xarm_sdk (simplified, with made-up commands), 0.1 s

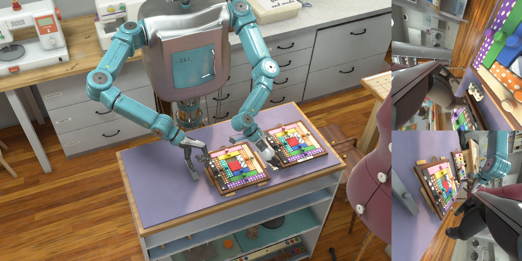R 580 -142 126, 58 1 -81, 0 100 0, 22, tips 15 21 125, 15 73 125, 6 43 74. L 611 166 67, -5 56 -82, -100 -9 0, 23, tips 15 -21 124, 15 -73 126, 7 -44 74. Base. Camera 1480 -440 1293, -67 21 -71, 34 94 -3
right.set_servo_cartesian([580.5, -141.6, 125.8, 179.7, 35.4, 180.0])
right.set_gripper_position(197)
right.move_thumb(14.8, 21.1, 124.7)
right.move_index(15.2, 73.4, 125.4)
right.move_middle(6.0, 43.3, 73.9)
left.set_servo_cartesian([610.5, 166.2, 66.5, -179.8, 34.5, -85.0])
left.set_gripper_position(202)
left.move_thumb(15.1, -20.7, 124.4)
left.move_index(15.5, -73.2, 125.9)
left.move_middle(6.5, -43.7, 73.9)
base.move(0.0, 0.0, 0.0)

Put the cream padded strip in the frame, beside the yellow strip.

right.set_servo_cartesian([580.4, -141.6, 125.7, 179.7, 35.4, 180.0])
right.set_gripper_position(198)
right.move_thumb(15.0, 21.2, 124.7)
right.move_index(14.6, 73.0, 125.5)
right.move_middle(6.0, 43.5, 74.2)
left.set_servo_cartesian([606.8, 166.3, 69.5, -179.8, 34.5, -86.5])
left.set_gripper_position(206)
left.move_thumb(15.4, -20.2, 124.8)
left.move_index(15.4, -73.1, 125.9)
left.move_middle(6.5, -43.7, 74.0)
base.move(-0.1, 0.3, 0.0)
